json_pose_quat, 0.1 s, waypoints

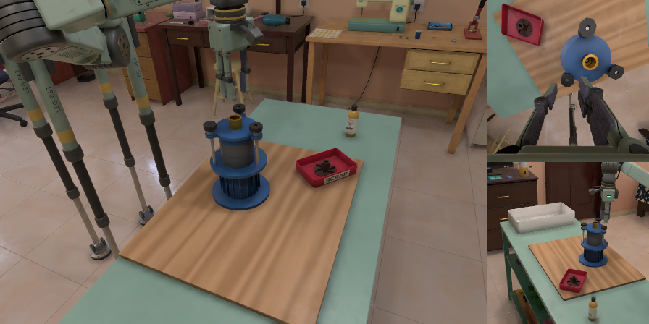R 604 99 271, 0 0 -100, -15 -99 0, 37. Base. Camera 1096 -421 572, -56 59 -58, 76 65 -6
{"arm": {"position": [0.604, 0.099, 0.271], "rotation": [0.002, -0.997, 0.074, -0.001], "gripper": 0.037}, "base": [0.000, 0.000, 0.000]}

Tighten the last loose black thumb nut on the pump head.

{"arm": {"position": [0.565, 0.088, 0.312], "rotation": [0.001, -0.998, 0.069, 0.000], "gripper": 0.070}}
